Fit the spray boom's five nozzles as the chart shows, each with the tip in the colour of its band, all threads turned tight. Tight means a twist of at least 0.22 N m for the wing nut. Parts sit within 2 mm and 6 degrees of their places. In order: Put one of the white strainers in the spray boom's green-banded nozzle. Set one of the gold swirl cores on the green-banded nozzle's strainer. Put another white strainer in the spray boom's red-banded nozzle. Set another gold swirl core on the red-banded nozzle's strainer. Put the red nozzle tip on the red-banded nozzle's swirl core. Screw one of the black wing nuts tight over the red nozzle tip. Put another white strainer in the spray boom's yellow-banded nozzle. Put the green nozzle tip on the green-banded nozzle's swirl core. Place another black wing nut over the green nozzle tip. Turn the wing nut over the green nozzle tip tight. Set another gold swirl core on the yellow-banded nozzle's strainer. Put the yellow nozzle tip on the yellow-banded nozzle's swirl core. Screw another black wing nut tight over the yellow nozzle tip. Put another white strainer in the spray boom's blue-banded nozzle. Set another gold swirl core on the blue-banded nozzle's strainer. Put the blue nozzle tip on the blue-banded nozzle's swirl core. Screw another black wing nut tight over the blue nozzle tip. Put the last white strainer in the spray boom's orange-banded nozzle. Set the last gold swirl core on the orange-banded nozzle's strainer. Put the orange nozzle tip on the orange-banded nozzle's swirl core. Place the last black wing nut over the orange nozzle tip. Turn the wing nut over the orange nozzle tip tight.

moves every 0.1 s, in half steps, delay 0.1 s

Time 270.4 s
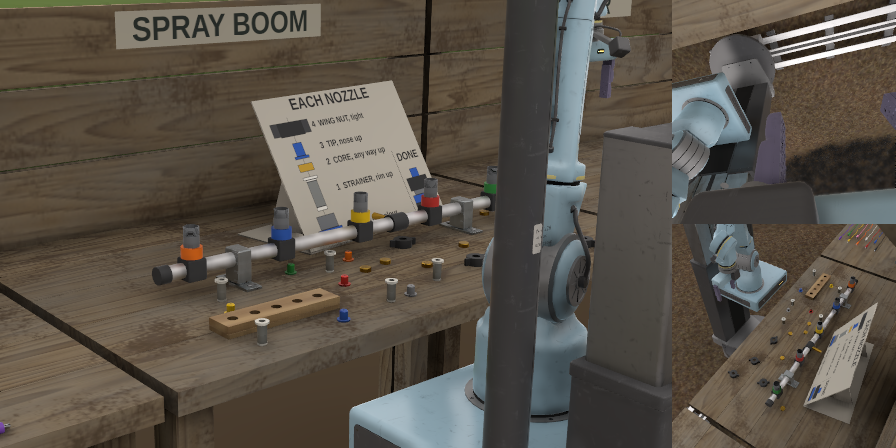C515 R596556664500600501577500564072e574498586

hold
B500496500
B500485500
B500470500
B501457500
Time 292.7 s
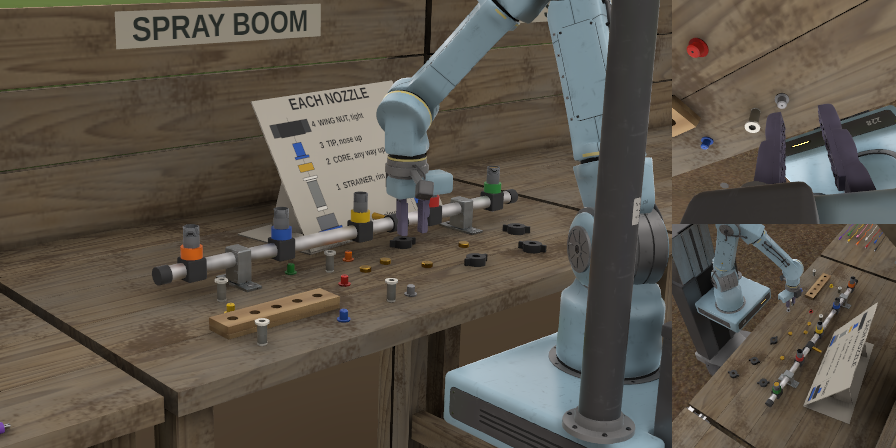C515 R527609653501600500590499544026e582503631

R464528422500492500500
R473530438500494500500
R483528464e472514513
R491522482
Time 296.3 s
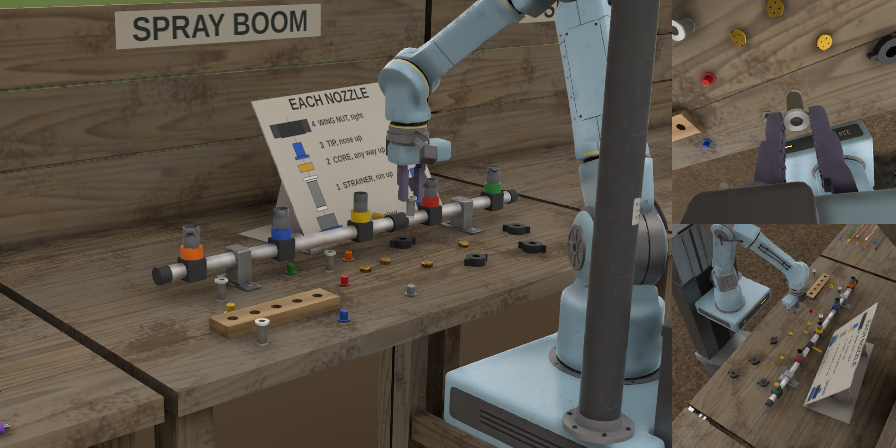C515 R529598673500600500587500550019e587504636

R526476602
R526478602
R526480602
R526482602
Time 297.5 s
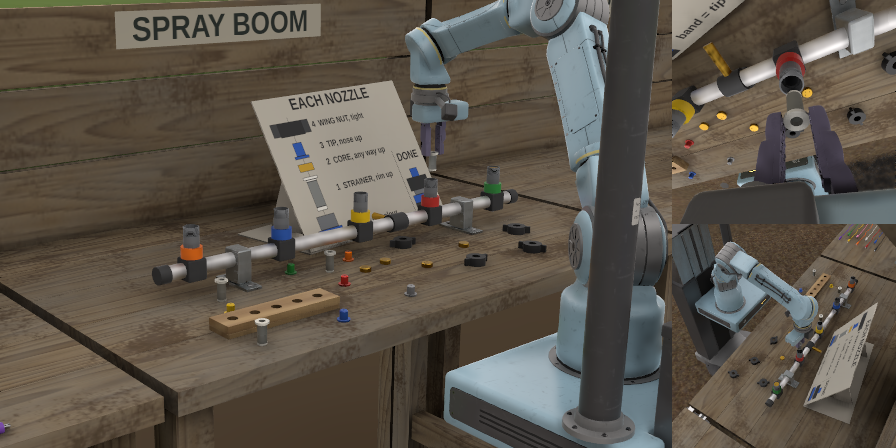C515 R543591727500600500587500550019e591521664

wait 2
R500500500
hold
R500506500
R499520497
R499530497
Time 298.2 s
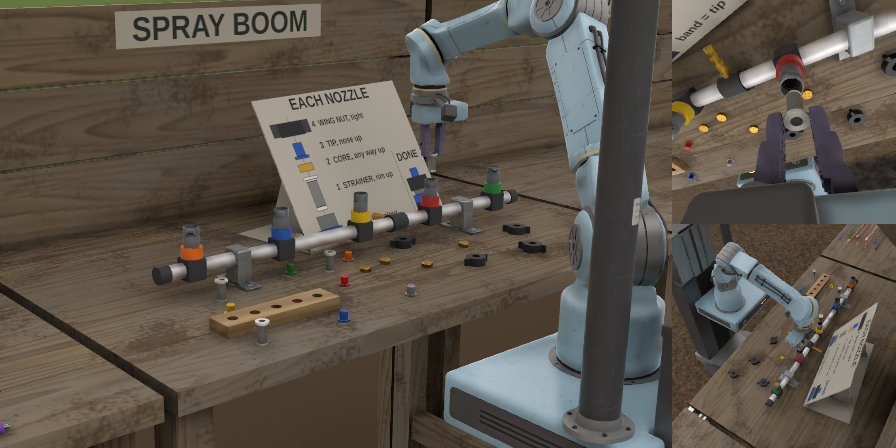C515 R543591727500600500586500550019e591522664

R499530497
R498528499
R500528500
R500524500
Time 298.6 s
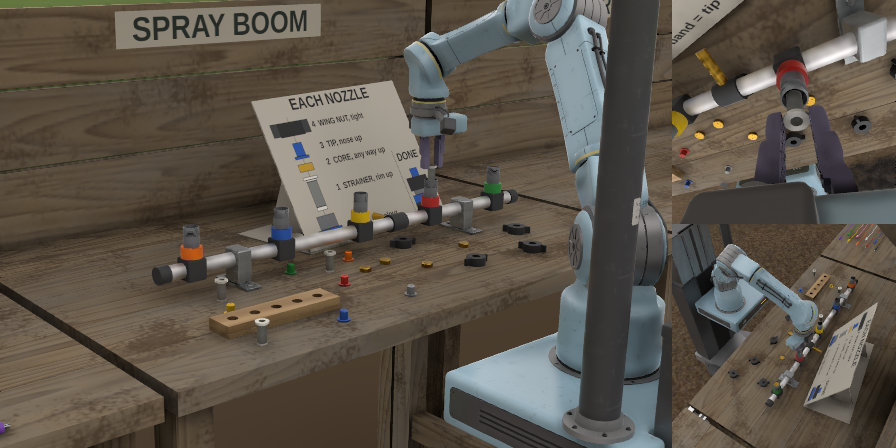C515 R543597726500600500586500550019e590523666

R500518500
R500510500
R500504500
hold
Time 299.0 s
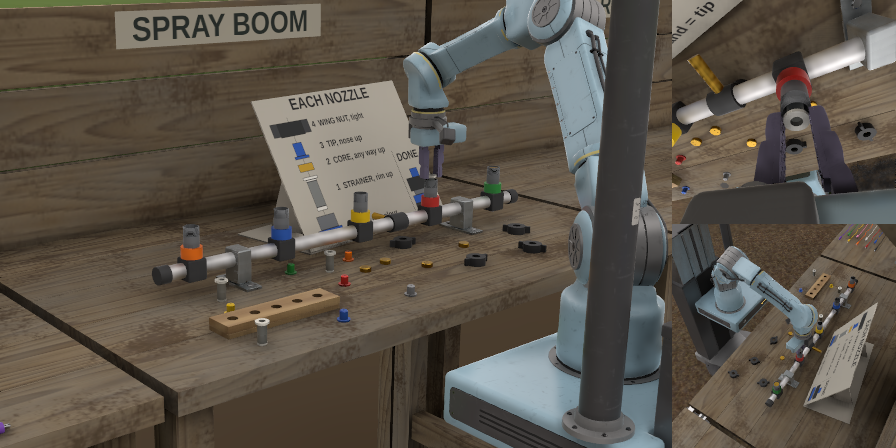C515 R543602726500600500587500550019e590524667

hold
R500500500500500500510
R500500500500500500507
hold
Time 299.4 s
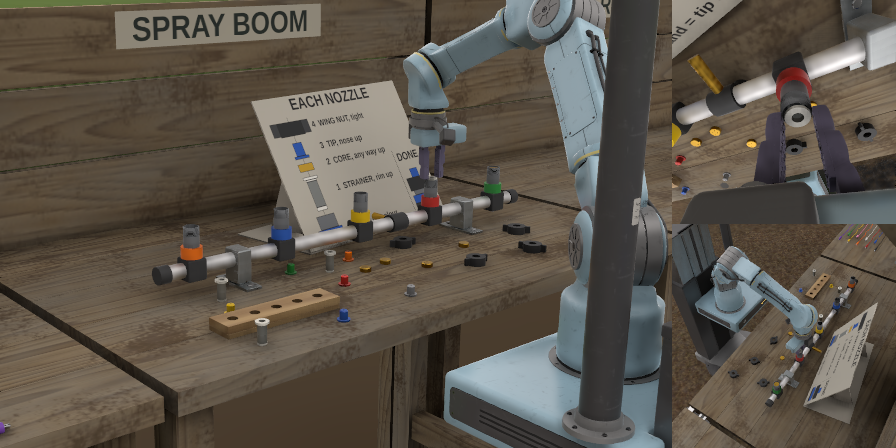C515 R543602726500600500587500550027e590524667

hold
hold
R498498499
R499490497
R502478494
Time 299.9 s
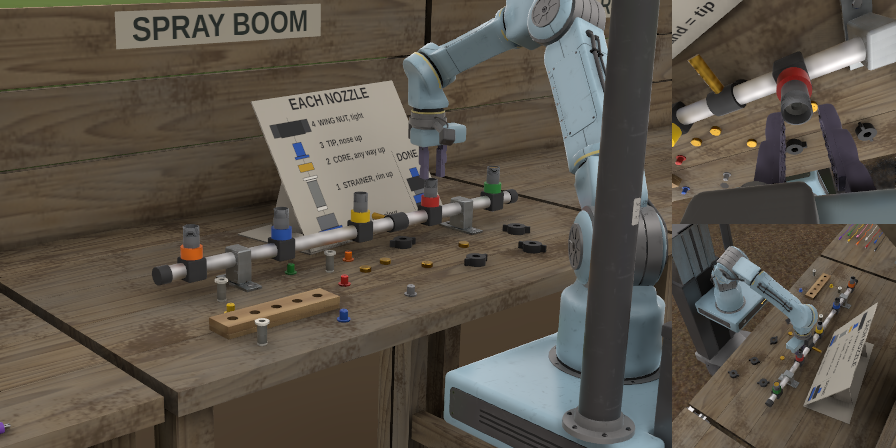C515 R542602726500600500587500550026e590524667

R513480488e515488488
R526494473
R539516461
R544538452
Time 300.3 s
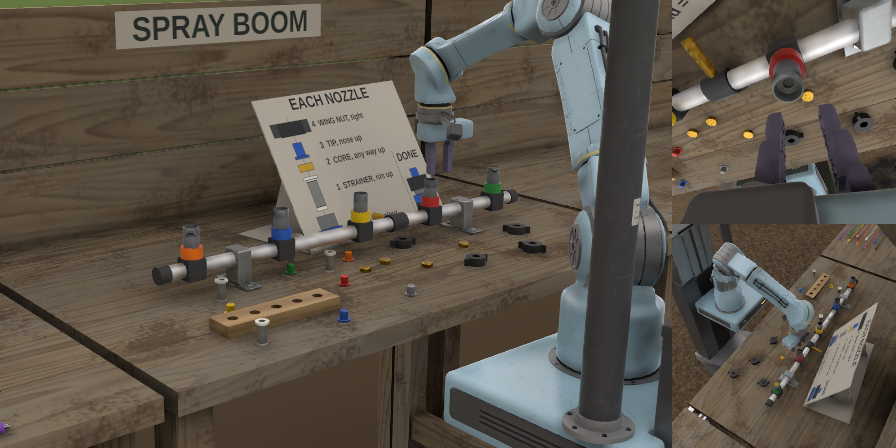C515 R546599722500600500587500550026e593521664

R544562452
R540576459
R530576468498500499500
R520568479
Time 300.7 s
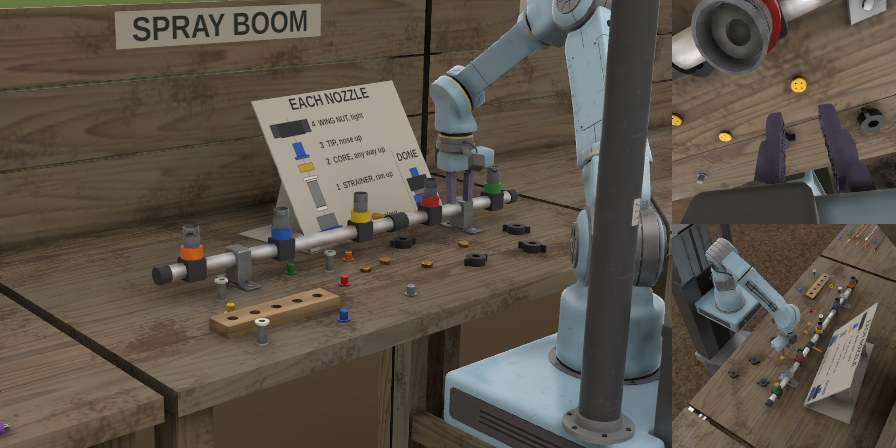C515 R555613713500600500587500550026e598518660

R510552489
R504536495e503514516
R501522498
hold
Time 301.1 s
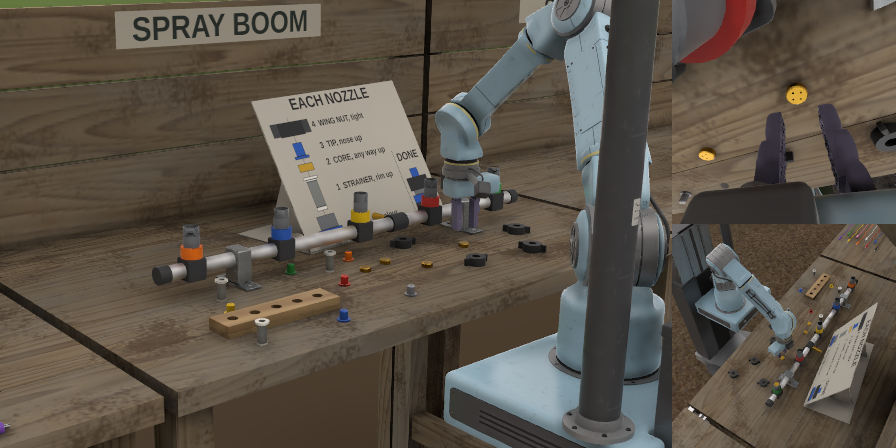C515 R557623710500600500587500550026e599521664

hold
hold
hold
R500510500
R499520502
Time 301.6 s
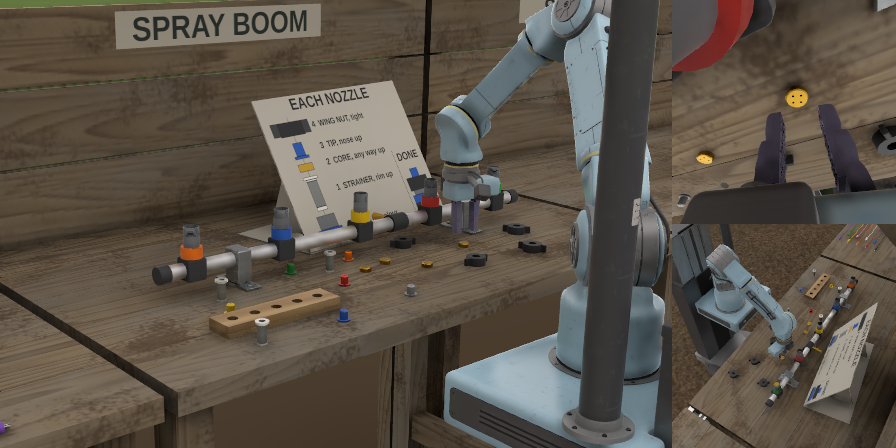C515 R557624711500600500587500550026e599522664

R499526502
R500526500
R502520501
R504512501
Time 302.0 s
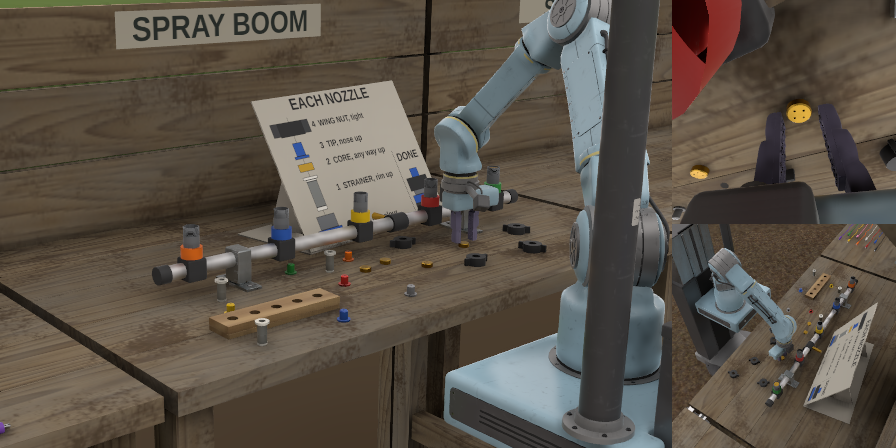C515 R557629711500600500587500550026e598524667

R504506501
hold
hold
R500500500500500500489
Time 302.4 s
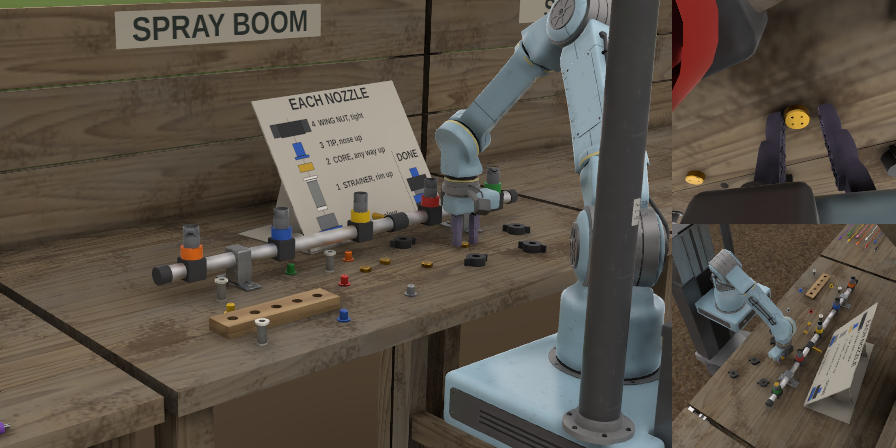C515 R557631711500600500587500550026e598525668

hold
hold
hold
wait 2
R500500500500500500492
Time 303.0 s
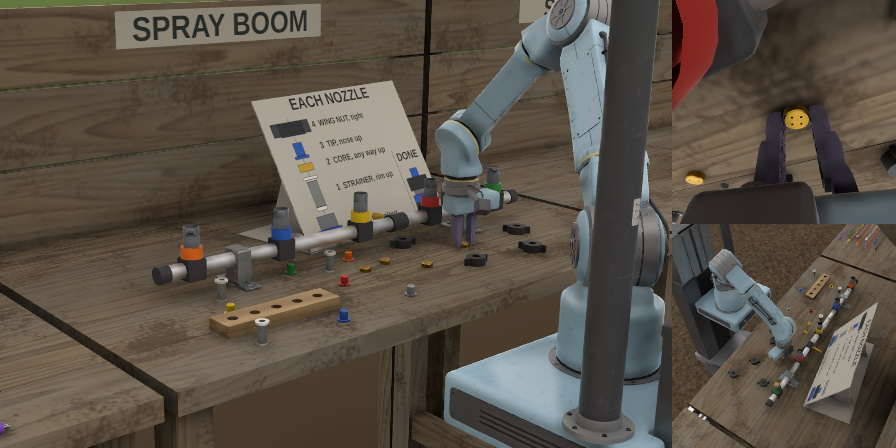C515 R557631711500600500587500550020e598525668

hold
hold
hold
R500498500
R500484500
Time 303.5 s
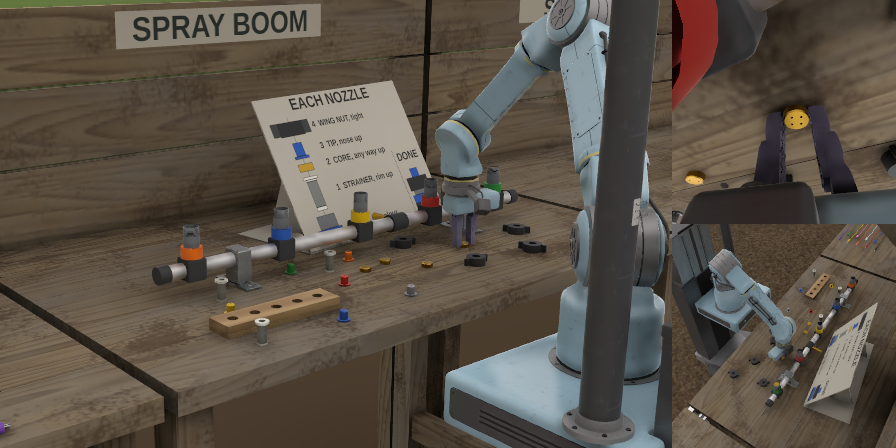C515 R557631711500600500587500550019e598525668

R499464502
R496438505
R490420511
R479408522e502478475
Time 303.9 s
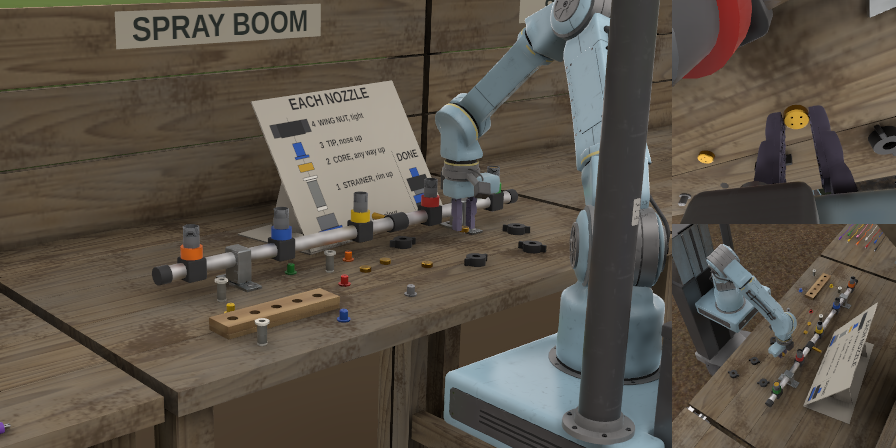C515 R557621712500600500587500550019e599522664

R470408532
R462416542
R454430547
R456454546
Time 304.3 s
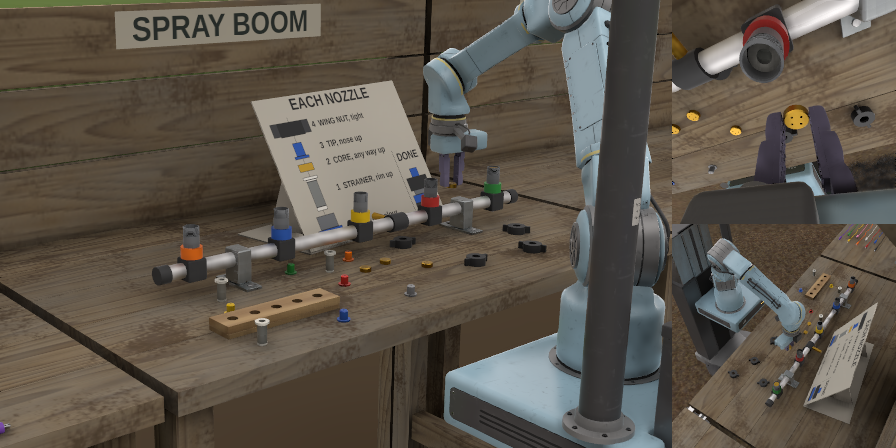C515 R550602719500600500587500550019e597518661

R461474539
R476496527
R486510514
R496510505
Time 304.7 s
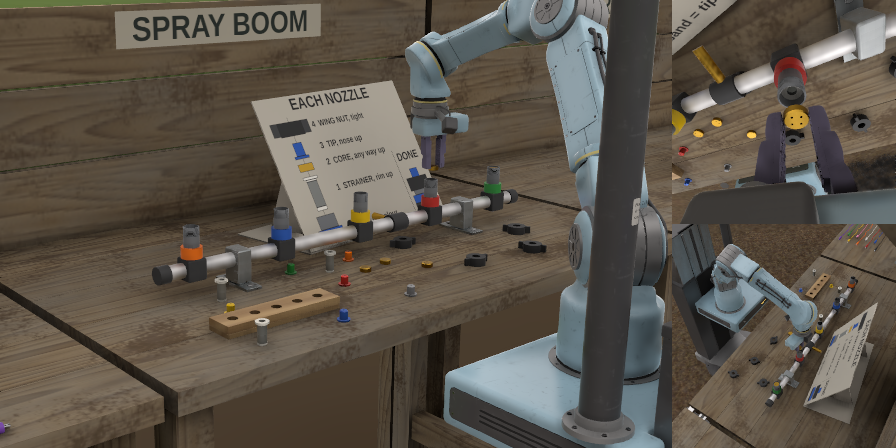C515 R543597726500600499587500550019e591523665

hold
hold
R497512501
R496522501
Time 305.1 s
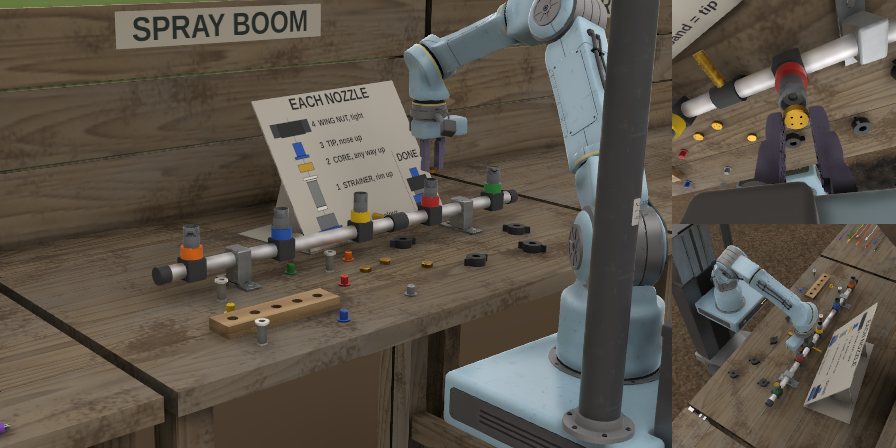C515 R543598727500600500587500550019e591524666

R497522501
R500512500
R500508500
R500506500
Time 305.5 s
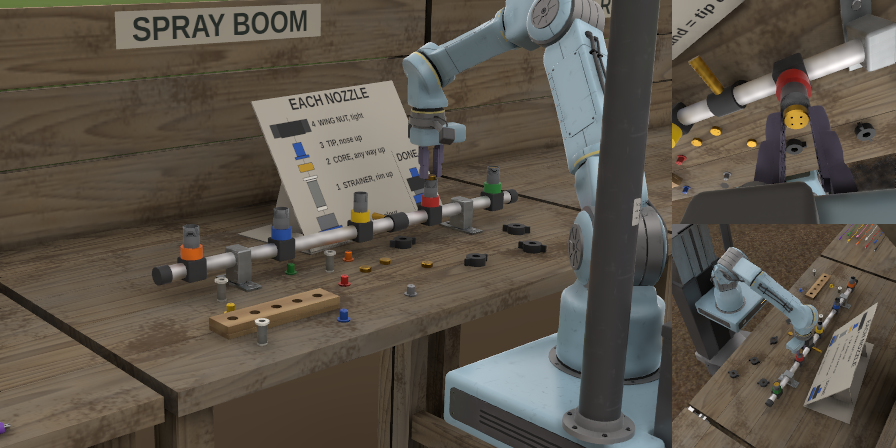C515 R542602727500600500587500550019e590525667

R500506500
hold
R500506500500500500500
hold
R500502500500500500510
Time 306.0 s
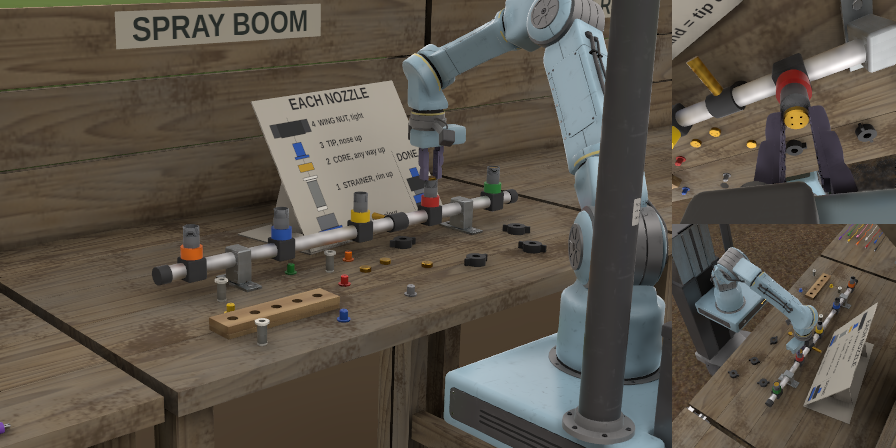C515 R543603727500600500587500550019e590525667

R500502500500500500507
hold
hold
hold
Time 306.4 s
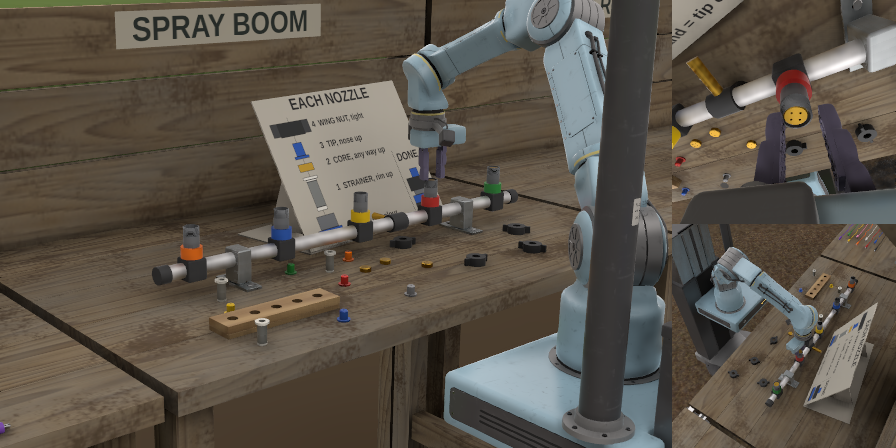C515 R543603727500600500587500550026e590525667

R498500499
R496496499
R494486494
R490476481500500500494
R477478458e500478477
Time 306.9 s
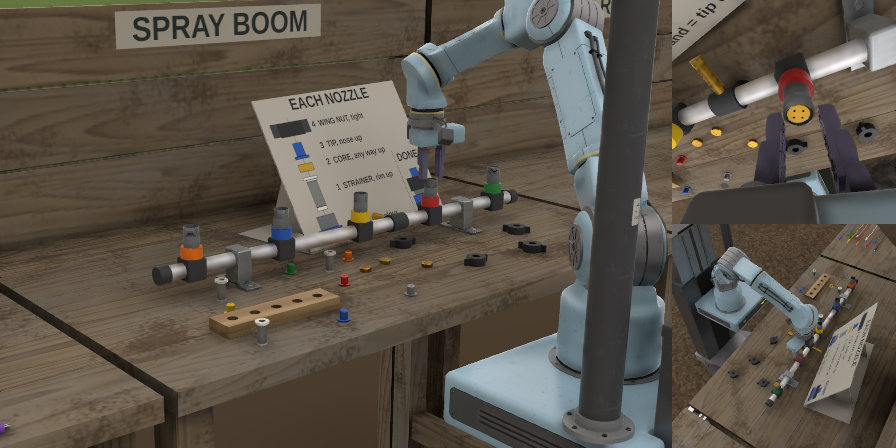C515 R542601726500600500587500550026e590524667

R464488434
R455500418
R448508412
R449516410
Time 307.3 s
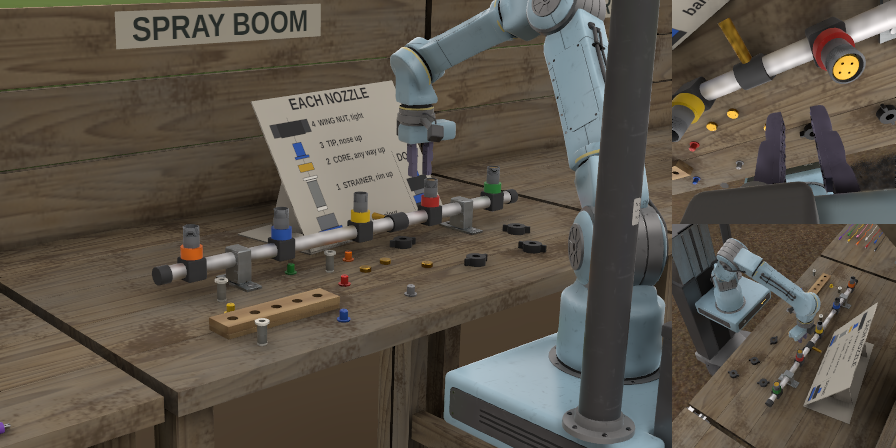C515 R535599714500600500587500550020e588519660

R449520410
R449522410e477486475
R449522410e476490479
R450524413
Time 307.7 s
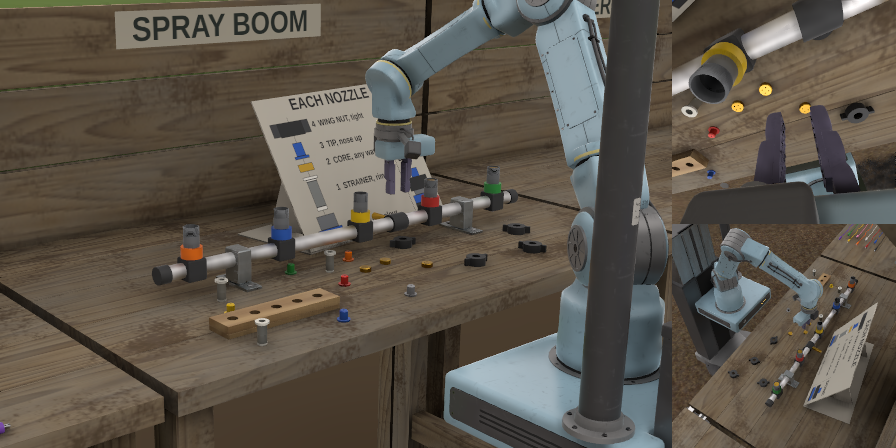C515 R523603694500600500587500550020e582515654

R450528413
R450530413
R452530413
R453536416
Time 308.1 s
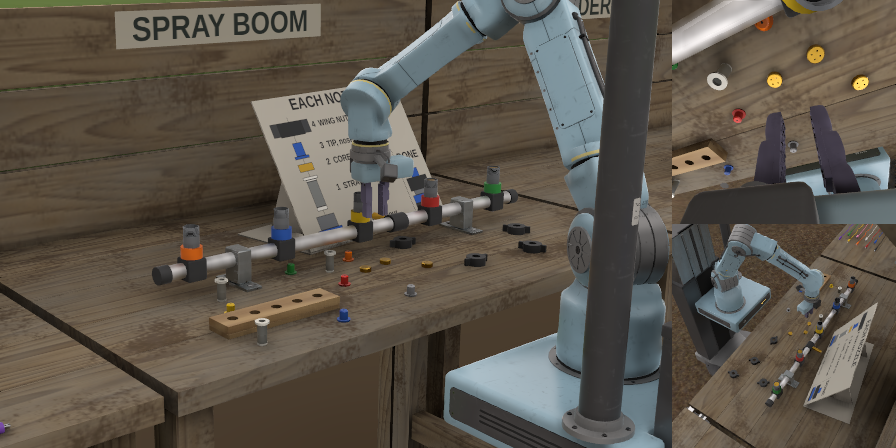C515 R514608677501600500587500550020e575513649

R456540421
R463542436e458514498
R473540450502500501500e463516502
R483534471
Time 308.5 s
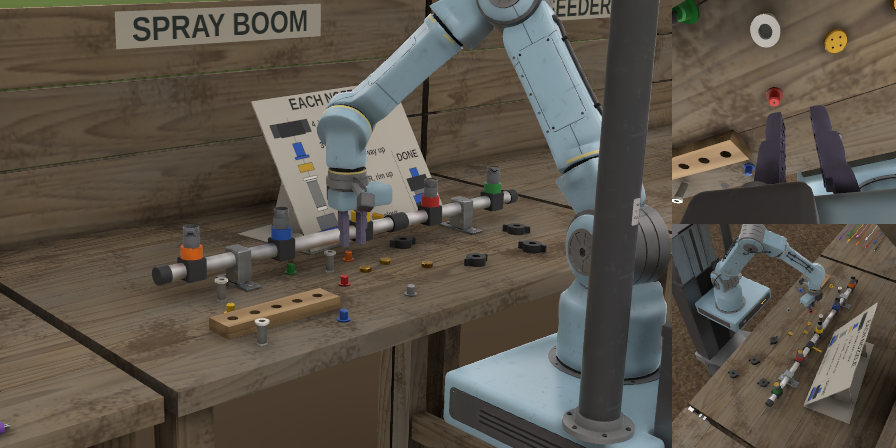C515 R504616660501600500587500550020e565515647

R492526487
R499514497
hold
hold
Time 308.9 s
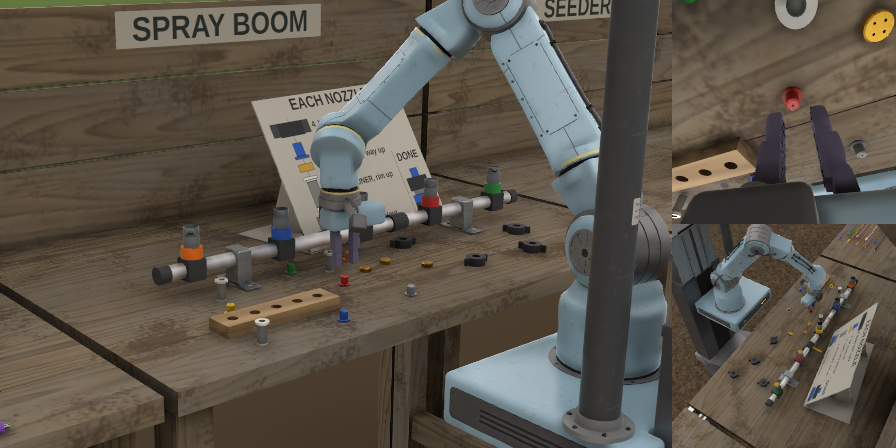C515 R501623654500600500587499550020e560518648

R500500500
R500502500
R501512498
R501524498
R501528498
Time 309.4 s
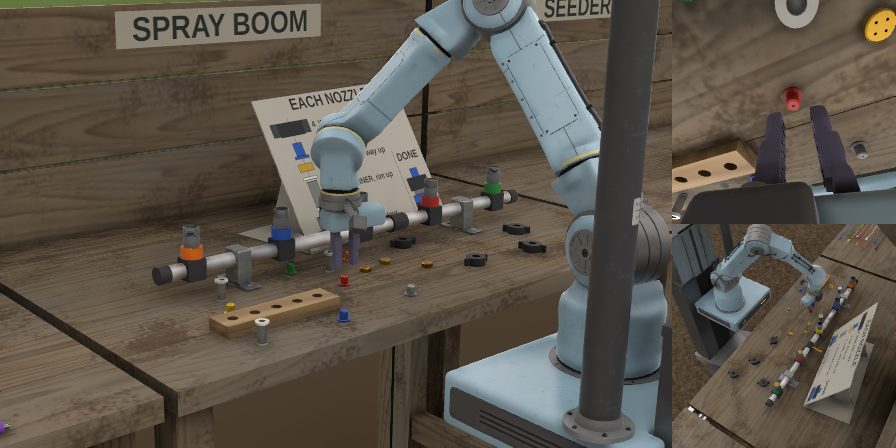C515 R501624654500600500587500550020e560518648

R500526500
R502520501
R504514501
R504506501
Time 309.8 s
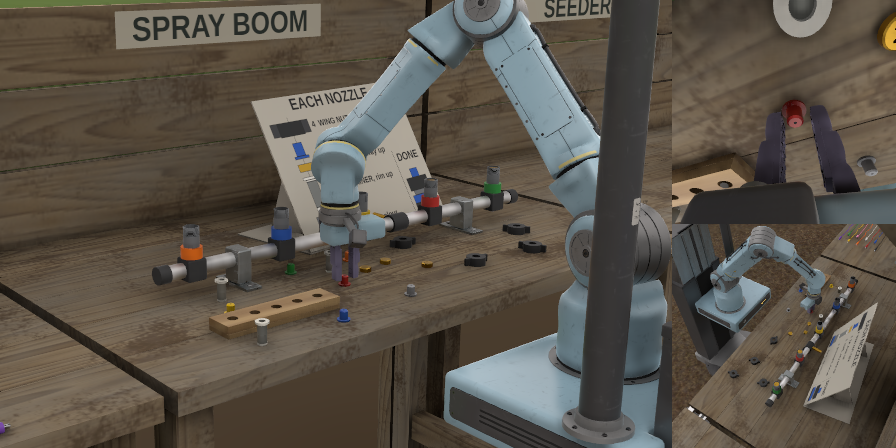C515 R501629654500600500587500550020e557520649

hold
hold
R500500500500500500488
hold
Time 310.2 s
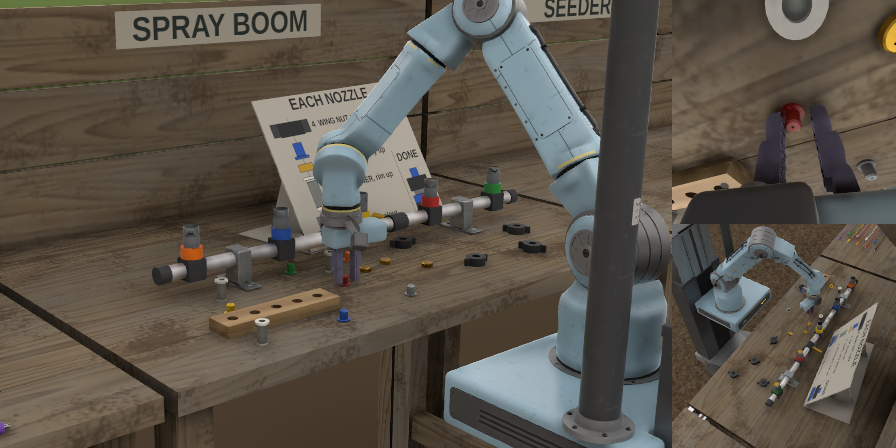C515 R501630654500600500587500550020e557521650

hold
hold
hold
R500500500500500500495
R501490503
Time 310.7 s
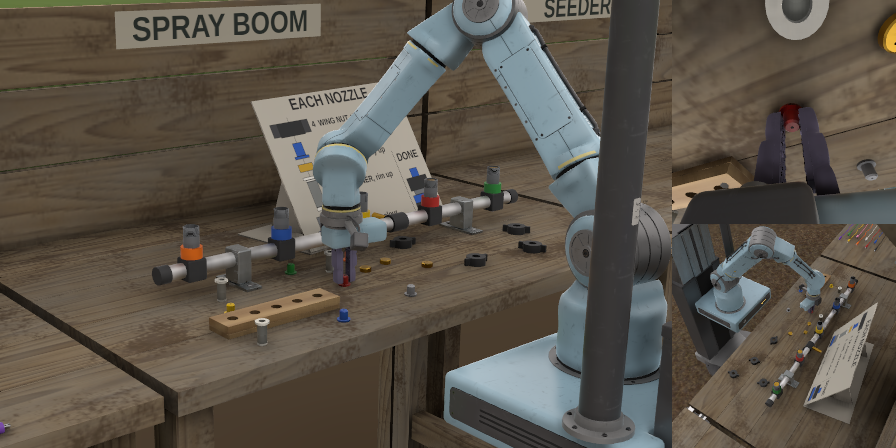C515 R501630654500600500587500550012e557521650

R502474505
R507454515
R518438532
R532432554
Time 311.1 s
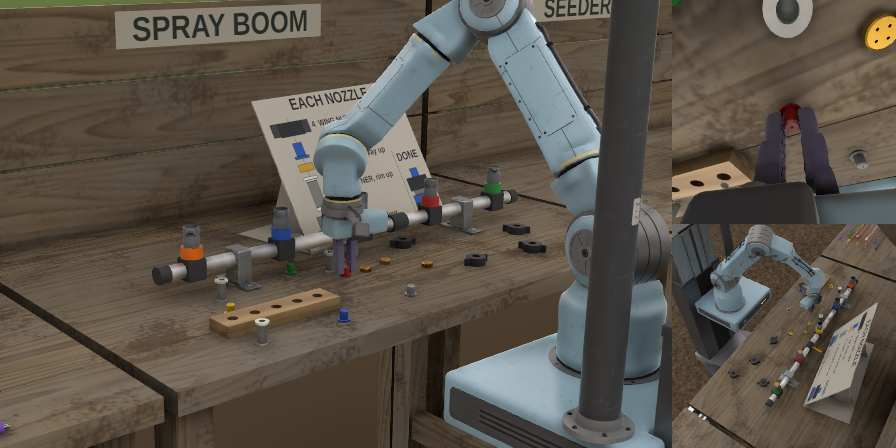C515 R502625656500600500587500550012e560518648

R541438572
R547448582498500499500e559490514
R550456587
R551462590
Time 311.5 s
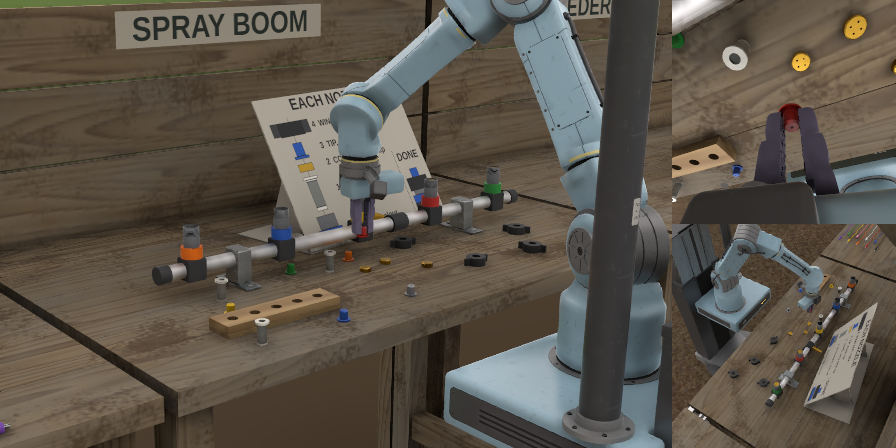C515 R510611670500600500587500550012e573513649

R551466590
R551470590
R552472593
R552476593e534514529
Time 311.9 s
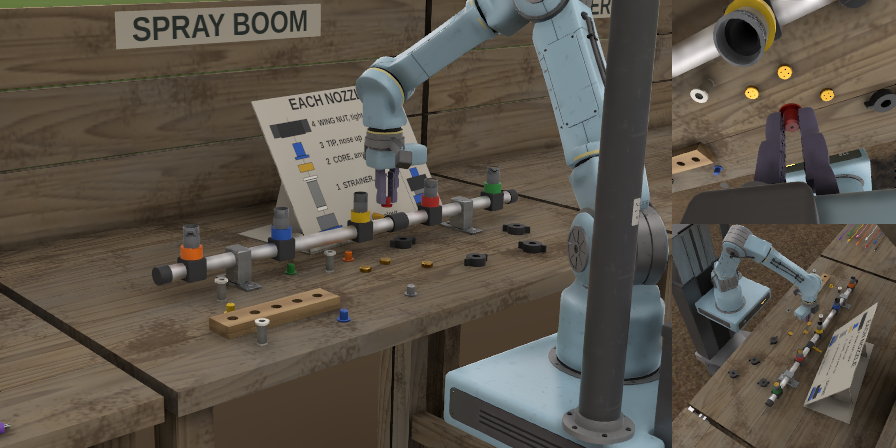C515 R522604689500600500587500550012e582513652

R552478593
R554480593
R553482591
R548486587
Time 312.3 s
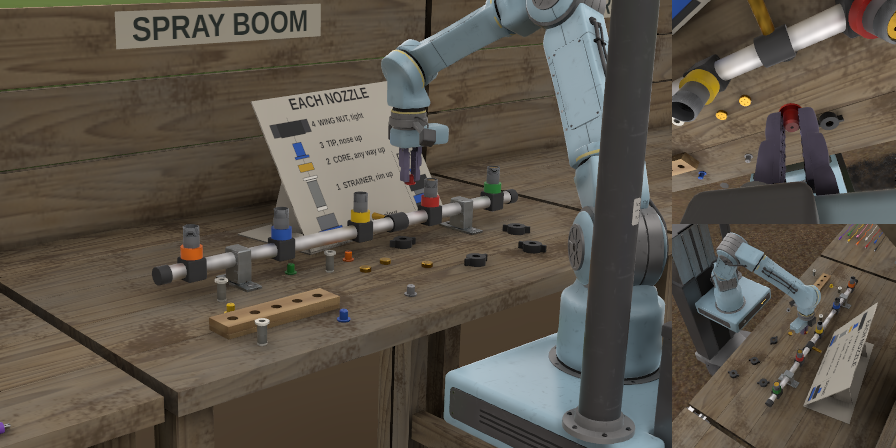C515 R533598709500600500587500550012e588517658

R540494573
R530502553
R522510535
R509510518
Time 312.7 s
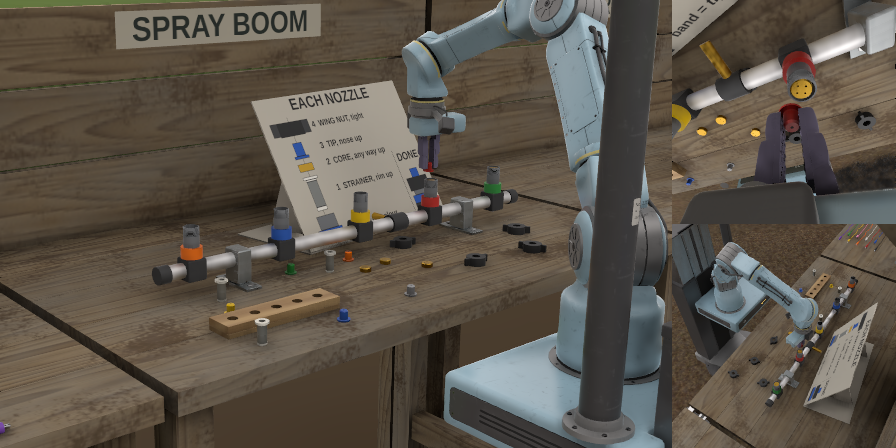C515 R542596724500600500587500550012e591522665

R502506505
R500500500
hold
hold
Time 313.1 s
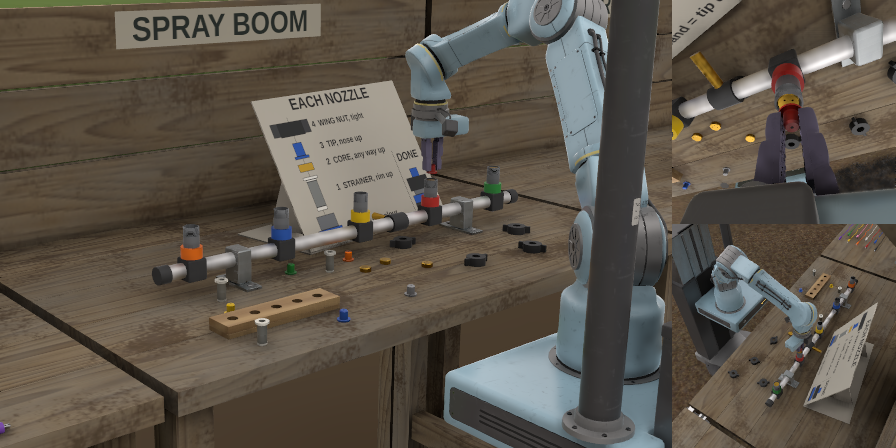C515 R544598727500600500587500550012e591523666

hold
hold
R498500499
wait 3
R498510499
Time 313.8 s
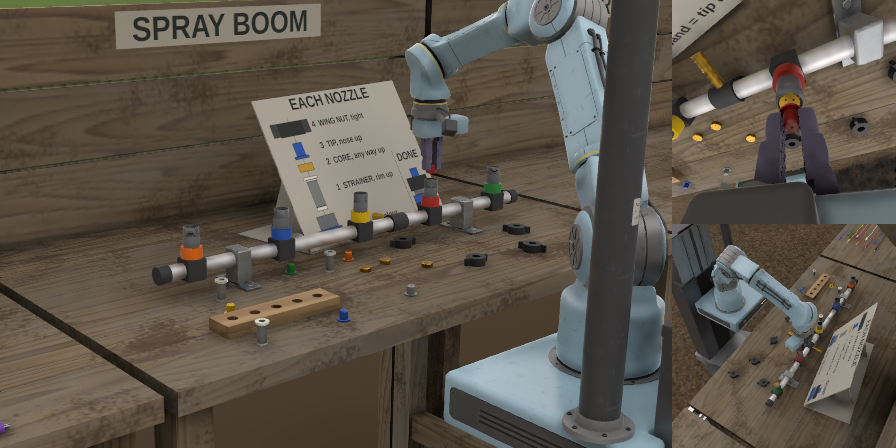C515 R544598727500600500587500550012e591523666

R498520499
R498520499
R500510500
R500506500
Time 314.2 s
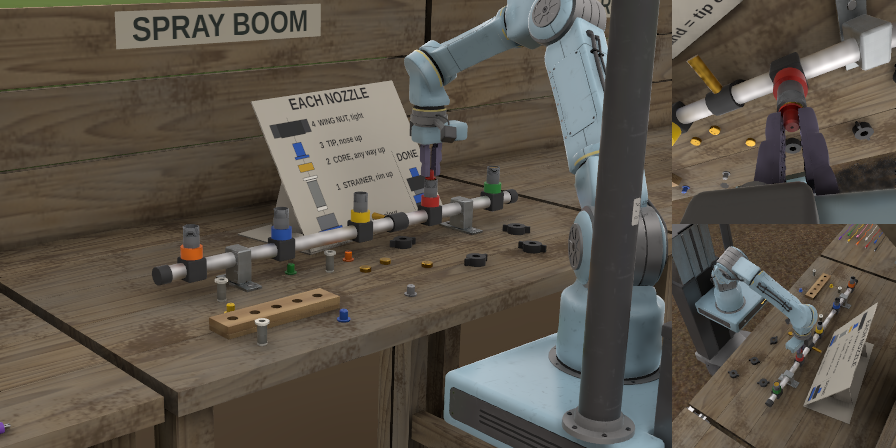C515 R543601727500600500587500550012e591524667

R500506500
hold
hold
R497500501
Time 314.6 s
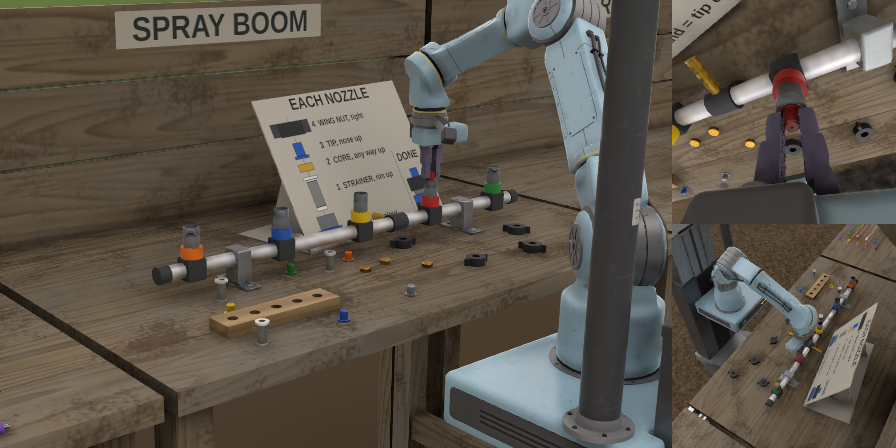C515 R543602727500600500587500550012e591524667

R495500502
R496500499e505504504
R499500497
R498500499
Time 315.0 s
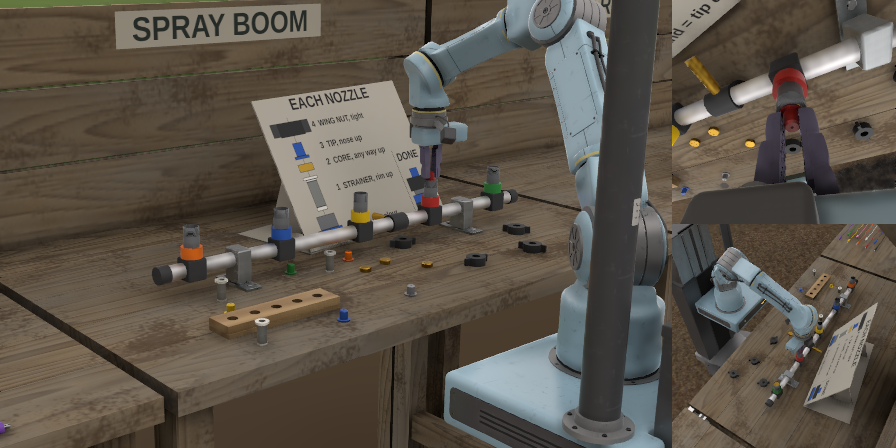C515 R543602727501600500587499550012e591525667

R497500503
R499500502
R501500498
R500500500
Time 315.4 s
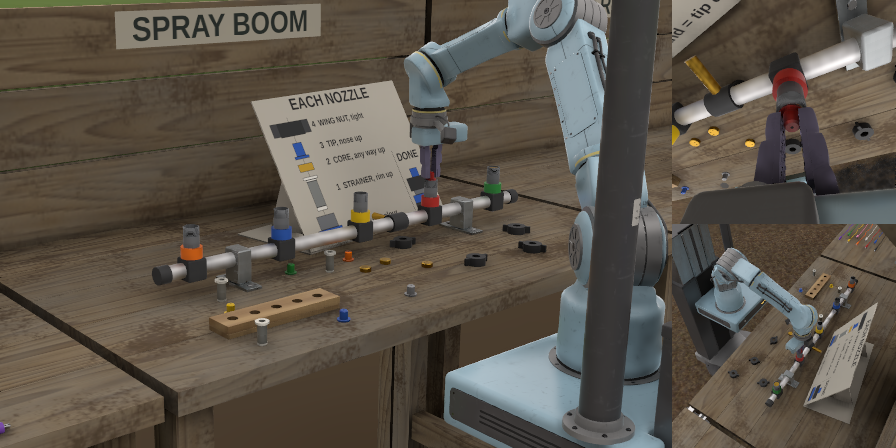C515 R543602727500600500587500550012e591525667

R501500504
R501500503
R503500499
R501500498
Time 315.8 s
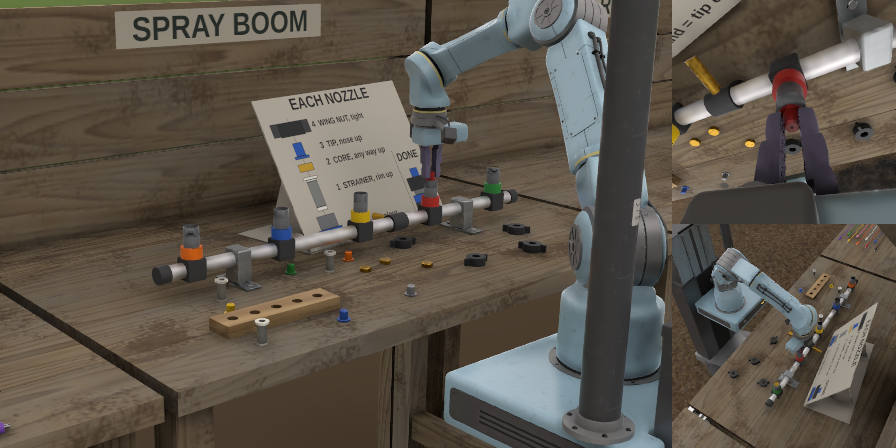C515 R543602727500600500587500550012e591525668

hold
R497502501
hold
hold
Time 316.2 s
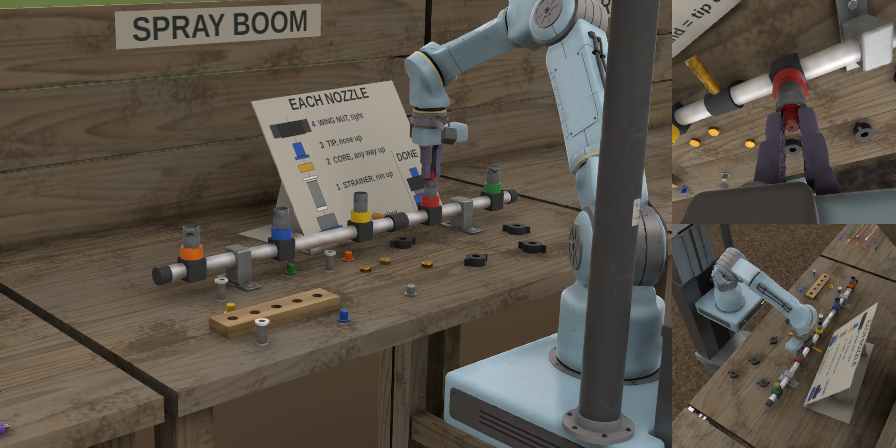C515 R543602727500600500587500550012e591525667

R500502500500500500510
R500502500500500500507
hold
hold
hold
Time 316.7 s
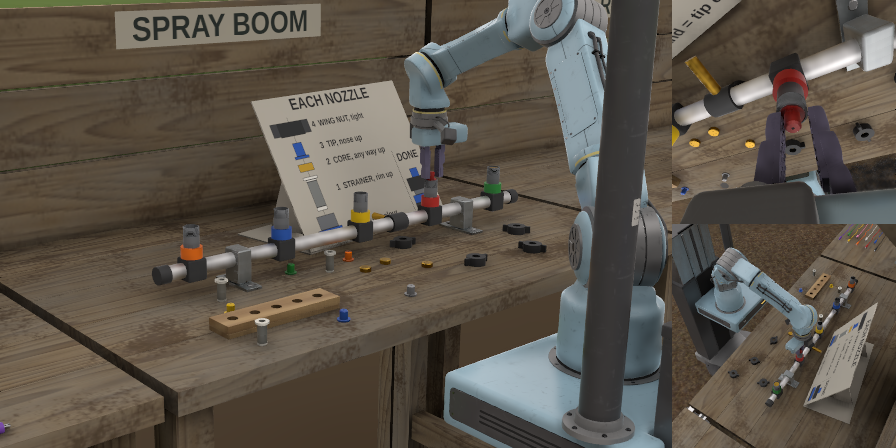C515 R543602727500600500587500550019e591525667

R498498499
R496494499
R498480499
R505468498500500500524
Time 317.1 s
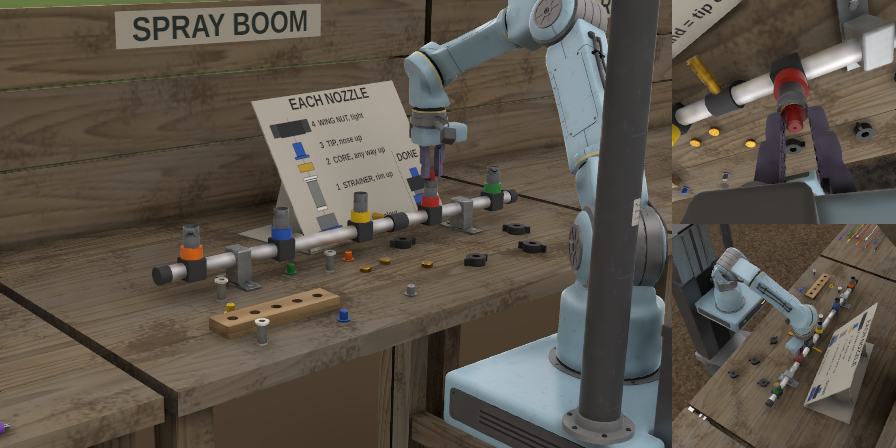C515 R543601727500600500587500550019e591525667

R529470495
R555480490
R584498485500502500500
R598512481499504502500
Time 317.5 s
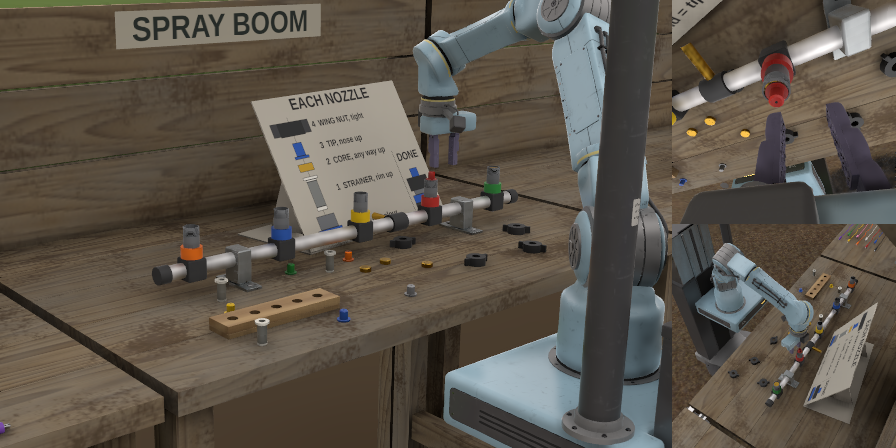C515 R549596726500600500587500550039e595521663

R607524480497504501500
R607530478498504499500e559484476
R603532479500504500500e557488478
R605536480500504500500e552492478
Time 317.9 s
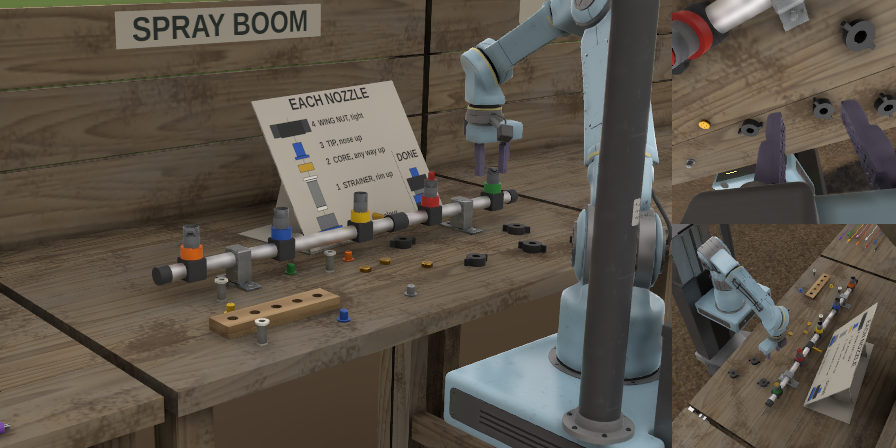C515 R571600721500600500588500547043e607516657

R602538481500504500500e547496481
R602540481500504500500e548498485
R600546480500504500500e546504489
R594550480500504500500e544510494
